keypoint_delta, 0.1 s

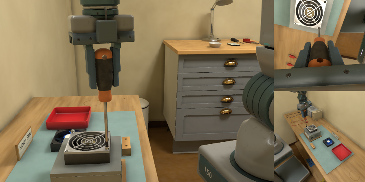R -63 136 491, 1 100 -1, 93 0 37, 32. Camera 408, 0 30 95, 100 0 0

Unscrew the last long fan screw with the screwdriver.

R497501498525501491483500517
